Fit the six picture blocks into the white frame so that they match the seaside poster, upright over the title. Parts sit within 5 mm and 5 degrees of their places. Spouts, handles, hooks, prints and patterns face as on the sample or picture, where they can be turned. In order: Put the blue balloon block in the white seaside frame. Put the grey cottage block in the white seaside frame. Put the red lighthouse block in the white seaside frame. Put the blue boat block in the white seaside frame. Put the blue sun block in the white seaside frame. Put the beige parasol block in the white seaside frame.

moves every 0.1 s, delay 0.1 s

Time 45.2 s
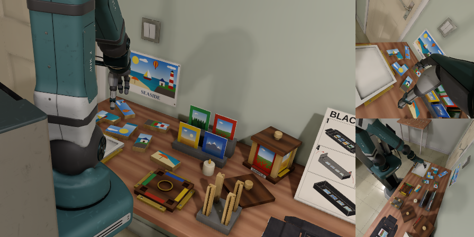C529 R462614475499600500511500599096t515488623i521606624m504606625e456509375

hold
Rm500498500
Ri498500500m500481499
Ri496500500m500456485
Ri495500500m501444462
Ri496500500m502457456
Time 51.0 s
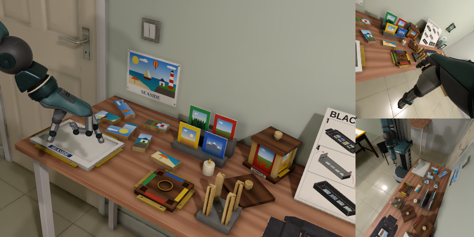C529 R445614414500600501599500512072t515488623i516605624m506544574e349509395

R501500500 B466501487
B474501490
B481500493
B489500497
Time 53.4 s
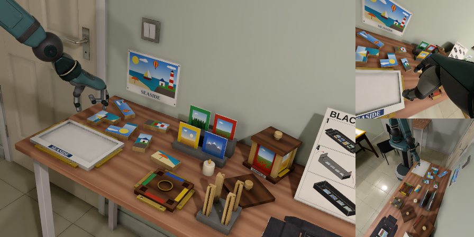C529 R443623475496599511593500538040t515509624i516585625m506544575e361514418

R509514555504496501500
R509514555503496501500
R510514555503496501500
R510515555503496500500
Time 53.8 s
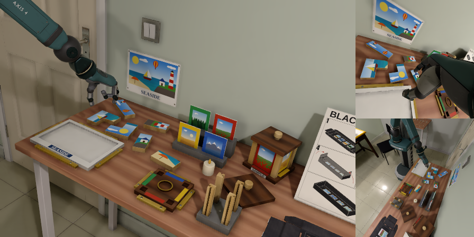C529 R447629498493599515590500544040t515509624i516585625m506544575e372521431

R510515554503497501500
R510515554503498501500
R510516554503498501500
R510517553503498501500
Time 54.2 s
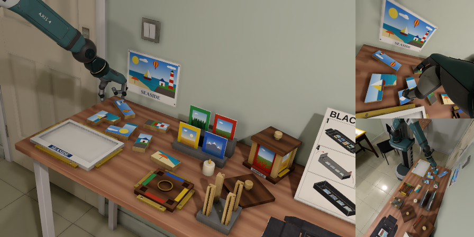C529 R452636521490598518588500547040t515509624i516585625m506544575e380532444

R510518553504499501500
R511518552504499501500
R510518548503500501500
R508518542503500501500
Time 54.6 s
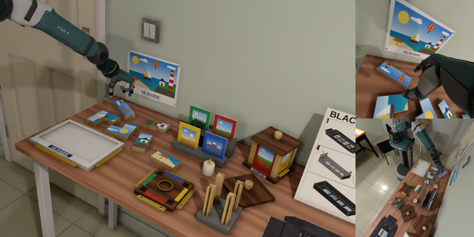C529 R456643543488597521587500549040t515509624i516585625m506544575e386548456

R506515530503501501500
R504512517503502501500
R502506507
hold
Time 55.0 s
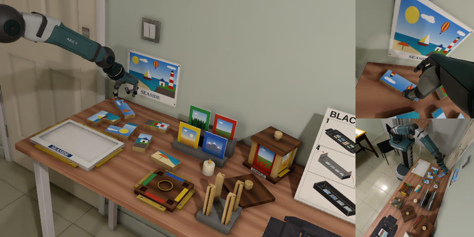C529 R458649554486596524588501548040t515509624i516585625m506544575e388563464

R500500500
hold
R500501500
R500504500
R499509500
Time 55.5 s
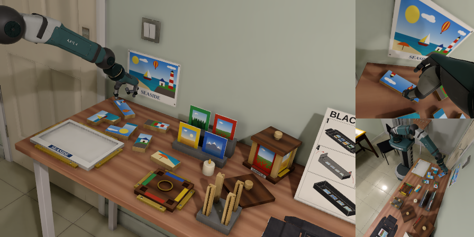C529 R458649555486596525588500548040t515509624i516585625m506544575e389564464

R500515500
R500519500
R500520500
R500518500
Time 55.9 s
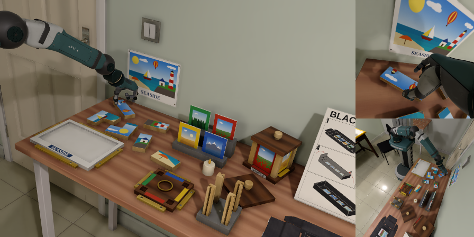C529 R458656555486596525588500548040t515509624i516585625m506544575e389567465

R500516499
R500513499
R500510499
R500507500
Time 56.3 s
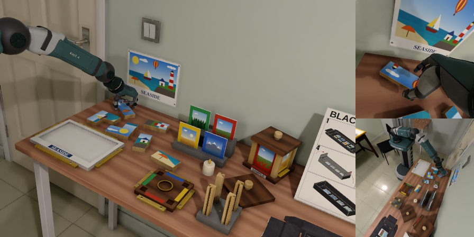C529 R458663555486596525588500548040t515509624i516585625m506544575e390571466

hold
hold
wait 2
Rt500505500i500495500
hold
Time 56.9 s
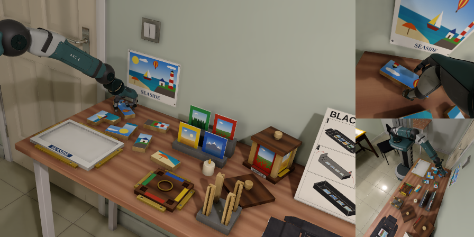C529 R458664555486596525588500548040t515509624i516585625m506544575e390573466

Rt500505500i500495500
Rt500504500i500495500
Rt500503500i500495500
Rt500503500i500495500
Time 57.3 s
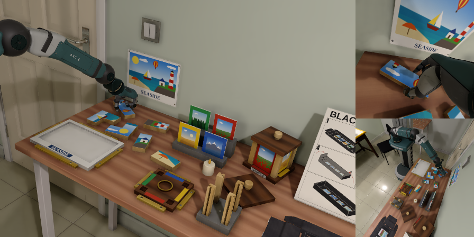C529 R458664555486596525588500548032t515514624i516579625m506544575e390573466

Rt500503500i500496500
Rt500499500i499500500
Rt500504500i500496500m500500499
Rt501509499i501491499m500500497
Rt501514498i501487498
R500500500499498499500m500500497
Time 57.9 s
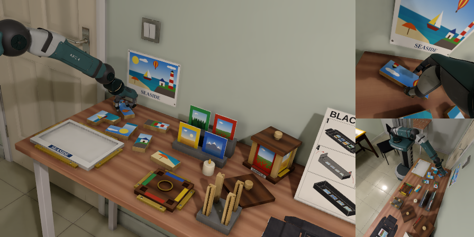C529 R458664555486596525588500548027t515517624i516574625m506544573e390573466

R499500501496495498500t501514498i501486497m500500497
R499499501493490496500m500500497
R499499502491486494500m500500497
R499499502490484492500t500514498m500500497
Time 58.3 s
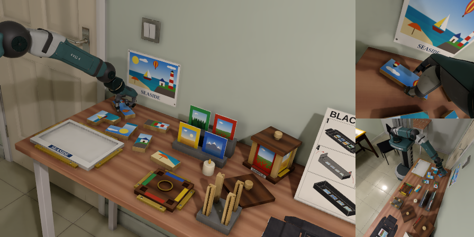C529 R458664555488598518584500554027t516517624i515574625m506544570e390574467

R499499502490483492500
R498500502491482491500m500500497
R498500502492482490500
R498500501492482490500m500500497
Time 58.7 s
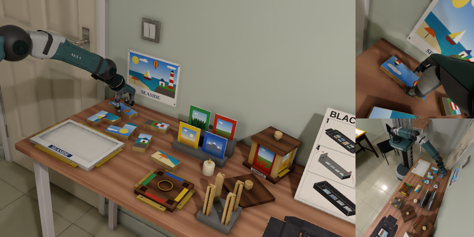C529 R458664555497600502568500573027t516517624i515574625m506544567e390577468

R498500501492483490500
R498500501493483489500
R498500500494483488500m500501499
R497500500495483488500
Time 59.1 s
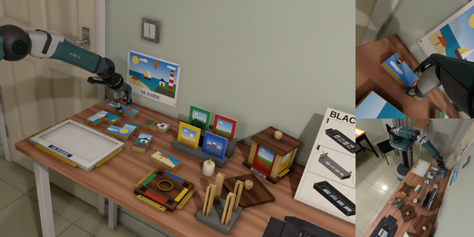C529 R458664555513599493547500588027t516517624i515574625m506544564e389577469

R497500500495483487500
R497501499496484486500
R498501499497485486500
R498501499498488488500
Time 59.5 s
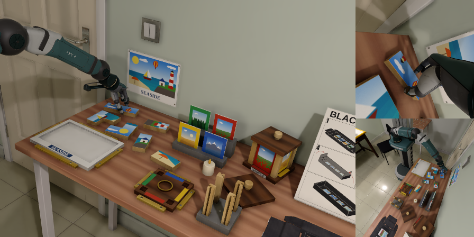C529 R457664555537593493520500598027t515517624i515574625m506545563e387573469

R499499499498491491500
R499493499
R500486499500500500500
R500476496501506505500
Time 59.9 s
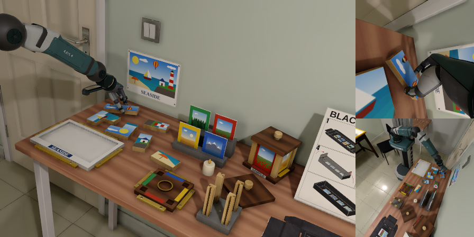C529 R457663555547588495510500600027t515517624i515574625m506545563e386570469

R500469492501511511500
R500472488502517516500
R500479486502521519500
R500485485502523519500
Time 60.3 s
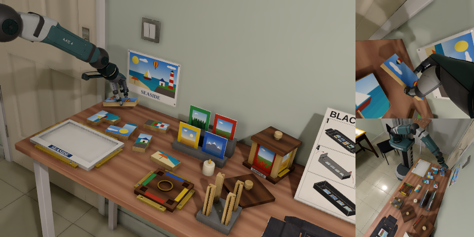C529 R456653552533594491525501597027t515517624i515574625m506545563e386563466

R499489484501523519500
R499491484501524518500
R500493484500525517500t500514498
R500494484500525517500
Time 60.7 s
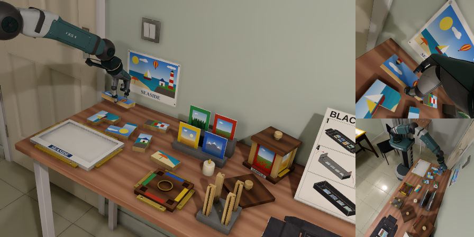C529 R455647545498599487558512580027t515517624i515574625m506545563e387561464

R498496483499525516500
R498497483499526515500
R499497483499526514500
R498498483498527514500
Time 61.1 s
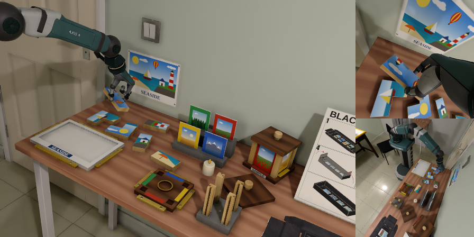C529 R453646538471595492579529554027t514517624i515574625m506545563e390561462

R498498483497527513500
R498499482496527513500
R497500482496527512500
R496501483495527511500
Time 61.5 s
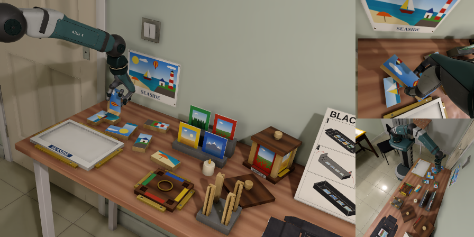C529 R451645531452588504587547518027t514517624i515574625m506545563e392561460

R496500483495527510500
R496500482494528510500
R496500482493528509500
R495501482492527508500
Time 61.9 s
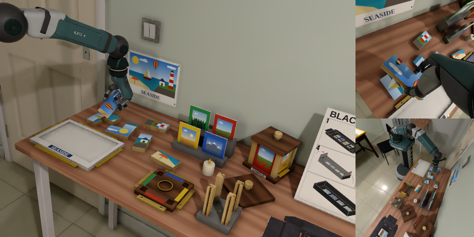C529 R449645524444581519578559479027t514517624i515574625m506545563e393561458

R495502482492527508500
R494501482491528507500
R494501483490528507500
R494501483489527506500
